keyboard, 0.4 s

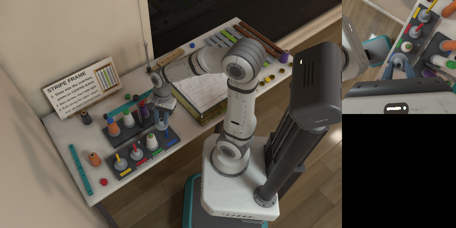R -77 1011 680, -7 97 -21, -94 0 34, 30. Base. Camera 1998, -3 82 57, 100 4 0

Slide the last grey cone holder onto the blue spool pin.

> d13 f14 w12 q2 x30
